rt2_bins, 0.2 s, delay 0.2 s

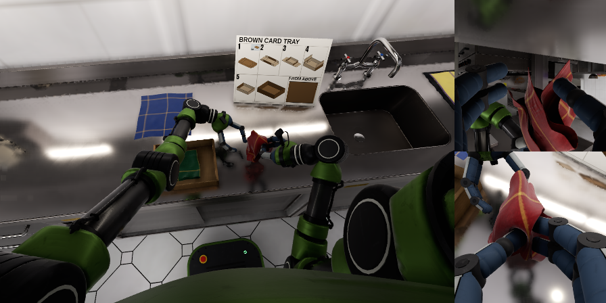R 448 -206 181, 71 23 -67, 42 -89 14, 1, tips 0 -11 145, 12 8 146, -12 6 146. L 526 -122 77, -72 -52 -46, 55 -83 8, 45, tips 0 32 145, 12 -30 147, -12 -31 147. Base. Camera 99 -11 813, 48 -7 -88, -15 -99 0

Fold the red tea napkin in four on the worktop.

0 128 128 128 128 128 128 255 128 128 128 128 128 128 128 128 128 133 134 136 128 128 134 163 128 128 128 128 128 128 128 128 128 128 128 128
